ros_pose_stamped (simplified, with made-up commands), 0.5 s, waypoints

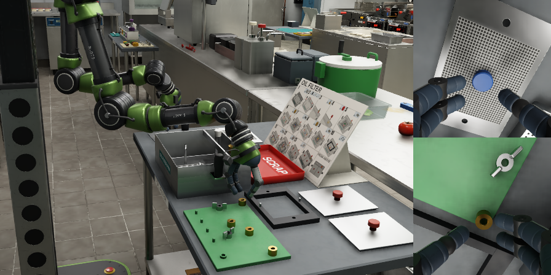R 485 -516 56, 0 0 -100, -51 86 0, 28, tips 0 -23 145, 12 22 147, -12 22 147. L 421 101 63, 0 0 -100, 94 35 0, 35, tips 0 26 145, 12 -26 146, -12 -25 146. Base. Camera -6 -1649 650, 30 90 -33, 95 -31 2
right_pose: {position: {x: 0.4851, y: -0.5160, z: 0.0559}, orientation: {x: 0.267, y: -0.964, z: -0.001, w: 0.001}}
right_gripper: {position: 0.0278}
right_thumb: {thumb_x: 0.0000, thumb_y: -0.0227, thumb_z: 0.1450}
right_index: {index_x: 0.0115, index_y: 0.0220, index_z: 0.1466}
right_middle: {middle_x: -0.0115, middle_y: 0.0224, middle_z: 0.1468}
left_pose: {position: {x: 0.4214, y: 0.1012, z: 0.0631}, orientation: {x: 0.569, y: 0.823, z: 0.001, w: 0.000}}
left_gripper: {position: 0.0348}
left_thumb: {thumb_x: 0.0000, thumb_y: 0.0263, thumb_z: 0.1448}
left_index: {index_x: 0.0115, index_y: -0.0257, index_z: 0.1464}
left_middle: {middle_x: -0.0115, middle_y: -0.0254, middle_z: 0.1464}
base: {forward: 0.0000, left: 0.0000, turn_left: 0.000}

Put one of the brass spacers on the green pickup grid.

right_pose: {position: {x: 0.4858, y: -0.5154, z: 0.0354}, orientation: {x: 0.267, y: -0.964, z: -0.001, w: 0.001}}
right_gripper: {position: 0.0274}
right_thumb: {thumb_x: 0.0000, thumb_y: -0.0226, thumb_z: 0.1450}
right_index: {index_x: 0.0115, index_y: 0.0219, index_z: 0.1466}
right_middle: {middle_x: -0.0115, middle_y: 0.0226, middle_z: 0.1467}
left_pose: {position: {x: 0.4214, y: 0.1011, z: 0.0627}, orientation: {x: 0.569, y: 0.823, z: 0.001, w: 0.000}}
left_gripper: {position: 0.0349}
left_thumb: {thumb_x: 0.0000, thumb_y: 0.0262, thumb_z: 0.1449}
left_index: {index_x: 0.0115, index_y: -0.0257, index_z: 0.1465}
left_middle: {middle_x: -0.0115, middle_y: -0.0260, middle_z: 0.1463}
